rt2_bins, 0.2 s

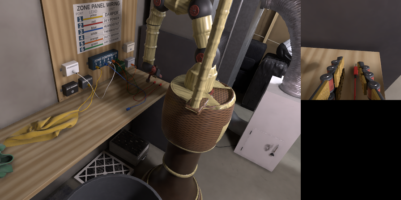R 436 -273 968, 9 -79 -61, -99 -11 0, 28. Base. Camera -228 1006 1738, 39 -72 -58, -83 -55 12

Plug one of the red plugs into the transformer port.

0 124 121 109 128 128 112 201 128 128 128
